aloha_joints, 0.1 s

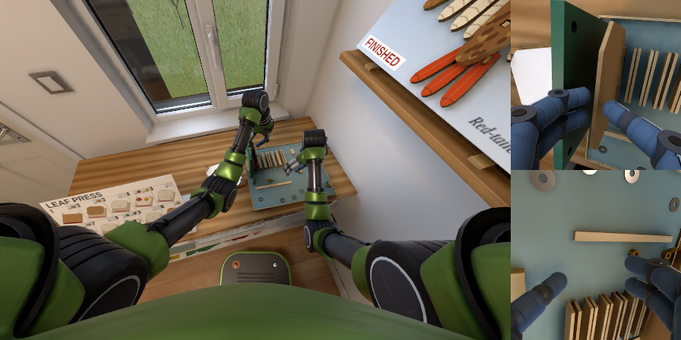R joints -1 14 103 -12 -107 -117, 534 -177 882, -12 42 -90, -39 81 43, 53, tips 0 -36 146, 12 35 147, -12 35 147. L joints -22 38 81 19 -105 131, 622 7 975, -6 30 -95, 20 -93 -31, 12, tips 0 15 145, 12 -14 146, -12 -14 146. Torso joints 607. Base. Head 1 59. Camera 103 0 1597, 52 1 -85, 1 -100 0
[-0.381, 0.668, 1.408, 0.325, -1.837, 2.288, 0.10, 0.000, 0.015, 0.145, 0.012, -0.014, 0.146, -0.012, -0.014, 0.146, -0.018, 0.244, 1.794, -0.216, -1.869, -2.046, 0.42, 0.000, -0.036, 0.146, 0.012, 0.035, 0.147, -0.012, 0.035, 0.147, 0.607, 0.000, 0.000, 0.000, 0.009, 1.022]

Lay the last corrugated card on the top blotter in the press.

[-0.378, 0.650, 1.397, 0.330, -1.808, 2.279, 0.10, 0.000, 0.015, 0.145, 0.012, -0.013, 0.146, -0.012, -0.015, 0.146, -0.018, 0.244, 1.794, -0.216, -1.869, -2.046, 0.42, 0.000, -0.035, 0.146, 0.012, 0.035, 0.147, -0.012, 0.035, 0.147, 0.607, 0.000, 0.000, 0.000, 0.010, 1.022]
